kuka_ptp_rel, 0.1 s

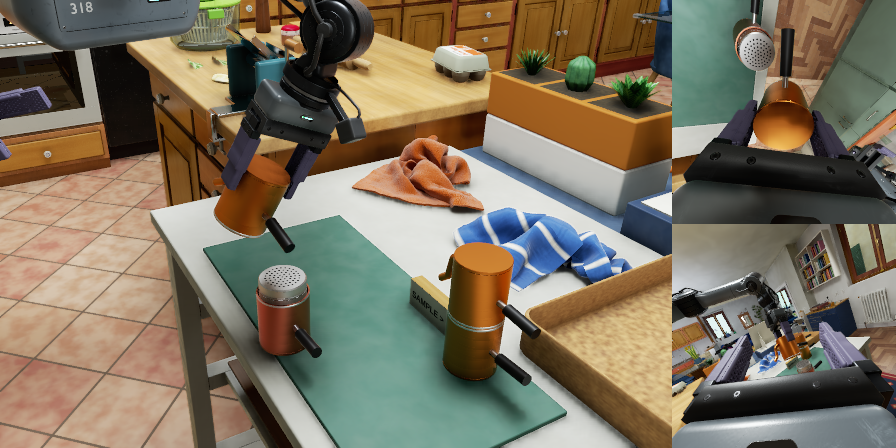R joints 23 94 -84 135 56 23 -108, 381 -265 1116, 73 64 24, 68 -69 -24, 94. L joints 102 1 -112 55 -68 48 -38, 551 -40 1038, -29 -36 -89, -8 -91 40, 72. Torso joints 434. Base. Camera 1172 -420 1368, -68 55 -47, 63 78 0

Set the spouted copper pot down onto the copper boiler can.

R: PTP_REL {A1 0.01, A2 0.06, A3 0.01, A4 -0.03, A5 0.01, A6 0.03, A7 0.07}
L: PTP_REL {A1 0.68, A2 -1.46, A3 -1.54, A4 0.13, A5 -0.06, A6 -1.88, A7 -0.51}
L: GRIP(59.0)
